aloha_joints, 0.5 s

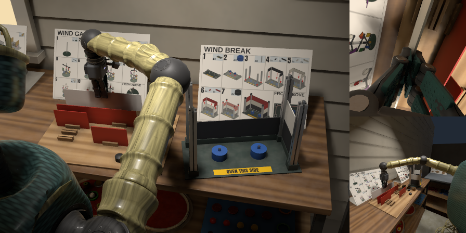R joints 105 -7 74 65 111 80 -38, 775 306 106, 0 0 -100, -96 -28 0, 3. Torso joints 516. Base. Camera -322 -611 1040, 70 38 -61, 45 -89 -3
[1.830, -0.123, 1.286, 1.137, 1.942, 1.404, -0.658, 0.02, 0.516, 0.000, 0.000, 0.000]

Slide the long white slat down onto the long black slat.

[1.911, 0.036, 1.327, 1.264, 1.970, 1.467, -0.728, 0.00, 0.516, 0.000, 0.000, 0.000]
